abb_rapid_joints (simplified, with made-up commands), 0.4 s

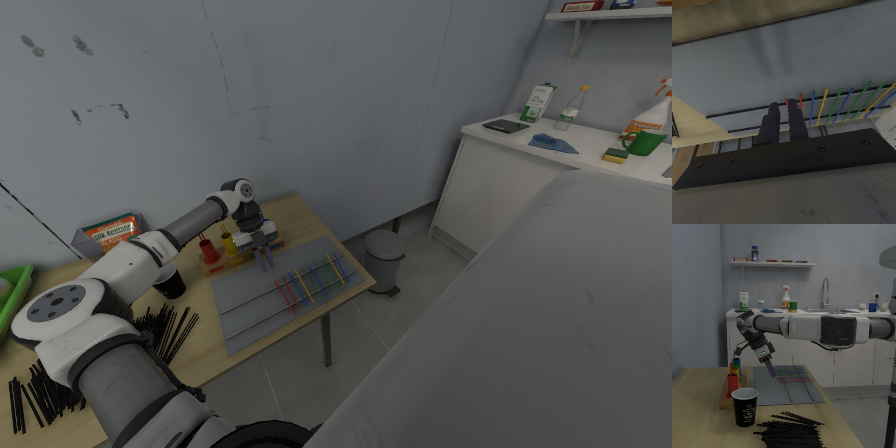R joints -24 93 92 86 65 101 121, 686 -184 56, -43 4 -90, -9 -100 0, 13. Torso joints 519. Base. Camera 234 -56 570, 58 -50 -64, -66 -75 0
MoveAbsJ [-23.5,93.3,92.1,86.3,65.0,101.3,121.0], v10, fine, tool0;
g_MoveTo 13.0;
Set_torso [518.6];
Set_base [0.0,0.0,0.0];

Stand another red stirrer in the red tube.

MoveAbsJ [-23.5,93.8,93.4,86.4,64.0,100.3,121.2], v20, fine, tool0;
Set_base [-0.2,0.1,0.0];
